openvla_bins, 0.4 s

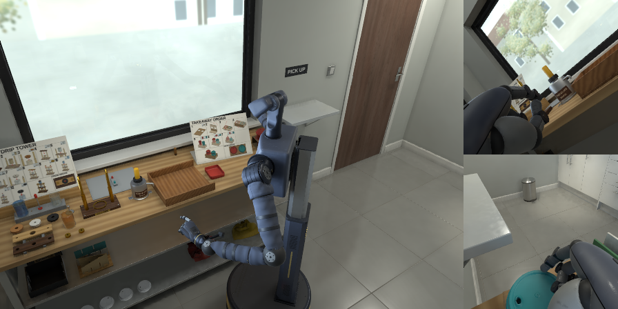R 336 -207 2467, 15 37 92, 97 14 -21, 45, tips 15 6 125, 15 89 125, 6 43 73, -10 40 65, -21 39 57. L -239 380 1656, -55 29 78, 42 91 -5, 0, tips 33 -78 94, 28 -110 121, 6 -40 64, -10 -37 59, -22 -38 54. Base. Camera 2041, 1 -86 -51

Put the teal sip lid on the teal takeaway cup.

128 127 128 128 128 128 180 128 118 127 128 140 127 128 128 128 128 128 128 128 128 129 128 128 128 128 128 128 0 128 128 128 128 128 128 128 128 128 128 128 128 128 128 128 128 128 128
